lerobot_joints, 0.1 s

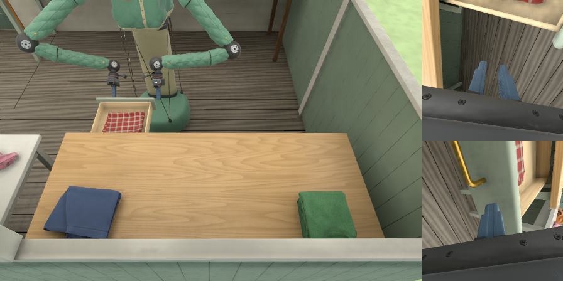R joints 54 50 -125 129 -26 -84 26, 447 -206 763, 80 1 -60, 60 1 80, 0. L joints 30 46 -68 131 14 -87 -16, 562 136 868, 52 0 -85, -85 -1 -52, 21. Torso joints 815. Base. Camera 1780 461 2116, -57 1 -82, 0 100 1
{"right_j1.pos": 53.6, "right_j2.pos": 50.4, "right_j3.pos": -125.2, "right_j4.pos": 128.7, "right_j5.pos": -26.2, "right_j6.pos": -84.3, "right_j7.pos": 26.4, "right_grip.pos": 0, "left_j1.pos": 30.1, "left_j2.pos": 46.0, "left_j3.pos": -67.6, "left_j4.pos": 130.6, "left_j5.pos": 14.4, "left_j6.pos": -86.7, "left_j7.pos": -16.4, "left_grip.pos": 20, "t1.pos": 814.9, "forward.pos": 0.0, "left.pos": 0.0, "turn_left.pos": 0.0}

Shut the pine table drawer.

{"right_j1.pos": 52.5, "right_j2.pos": 49.5, "right_j3.pos": -125.1, "right_j4.pos": 126.4, "right_j5.pos": -29.3, "right_j6.pos": -84.8, "right_j7.pos": 27.7, "right_grip.pos": 0, "left_j1.pos": 29.5, "left_j2.pos": 48.2, "left_j3.pos": -67.2, "left_j4.pos": 130.9, "left_j5.pos": 12.9, "left_j6.pos": -84.3, "left_j7.pos": -16.4, "left_grip.pos": 20, "t1.pos": 814.9, "forward.pos": 0.0, "left.pos": 0.0, "turn_left.pos": 0.0}
